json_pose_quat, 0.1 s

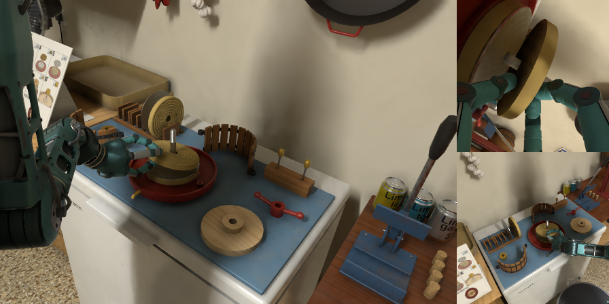R 430 25 115, 89 -40 -20, 18 -8 98, 15, tips 0 -29 153, 8 5 148, -8 5 150. Base. Camera -188 -418 611, 78 30 -54, 41 -91 8
{"arm": {"position": [0.430, 0.025, 0.115], "rotation": [0.530, 0.651, 0.421, 0.344], "gripper": 0.015, "thumb": [0.000, -0.029, 0.153], "index": [0.008, 0.005, 0.148], "middle": [-0.008, 0.005, 0.150]}, "base": [0.000, 0.000, 0.000]}

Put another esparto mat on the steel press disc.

{"arm": {"position": [0.429, 0.025, 0.116], "gripper": 0.033, "thumb": [0.000, -0.032, 0.153], "index": [0.021, 0.013, 0.151], "middle": [-0.021, 0.012, 0.152]}}
